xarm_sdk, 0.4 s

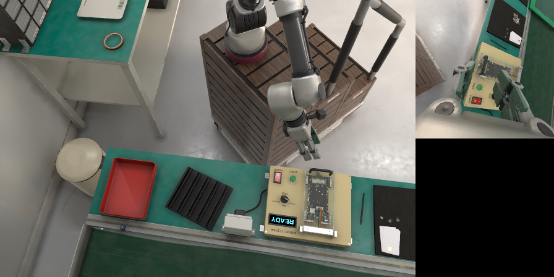R 412 453 221, -18 48 -86, 69 68 24, 50. Camera 877 674 1319, -18 -38 -91, -81 58 -8
arm.set_servo_cartesian([412.4, 452.7, 221.0, 164.5, -27.1, 141.9])
arm.set_gripper_position(377)

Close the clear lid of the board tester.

finish()
